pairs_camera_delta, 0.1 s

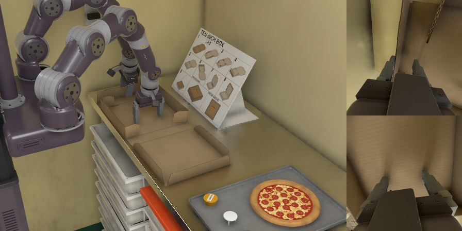R -103 2 1782, -9 77 64, 88 -24 41, 94. L -204 -114 1923, -16 68 71, 45 69 -56, 49. Base. Camera 1788, 0 -87 -49

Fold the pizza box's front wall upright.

R: position x=-2 y=+8 z=+6 rotation rx=+0.4 ry=-0.2 rz=+0.4 grip=+1 | L: position x=+7 y=+8 z=-10 rotation rx=-8.6 ry=+2.3 rz=-4.0 grip=-7 | base forward=+0 left=+0 turn_left=+0.0
